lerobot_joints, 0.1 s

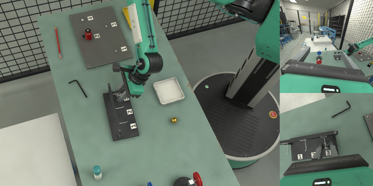R joints -33 102 10 123 53 -67 -77, 476 -526 46, 32 -37 -87, -78 -63 -2, 23. L joints 78 46 -68 131 41 -31 -137, 521 -8 362, 50 -86 -7, -87 -49 -10, 110. Torso joints 567. Camera 965 -290 1086, -45 -15 -88, -42 90 7
{"right_j1.pos": -33.0, "right_j2.pos": 101.7, "right_j3.pos": 9.9, "right_j4.pos": 123.1, "right_j5.pos": 53.2, "right_j6.pos": -67.2, "right_j7.pos": -77.0, "right_grip.pos": 21, "left_j1.pos": 78.4, "left_j2.pos": 45.8, "left_j3.pos": -67.5, "left_j4.pos": 131.1, "left_j5.pos": 41.1, "left_j6.pos": -31.1, "left_j7.pos": -136.6, "left_grip.pos": 100, "t1.pos": 567.3}

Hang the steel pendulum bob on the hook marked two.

{"right_j1.pos": -31.1, "right_j2.pos": 101.1, "right_j3.pos": 10.8, "right_j4.pos": 119.5, "right_j5.pos": 65.4, "right_j6.pos": -66.2, "right_j7.pos": -85.5, "right_grip.pos": 0, "left_j1.pos": 78.5, "left_j2.pos": 45.8, "left_j3.pos": -67.5, "left_j4.pos": 131.1, "left_j5.pos": 41.2, "left_j6.pos": -31.1, "left_j7.pos": -136.6, "left_grip.pos": 100, "t1.pos": 566.7}
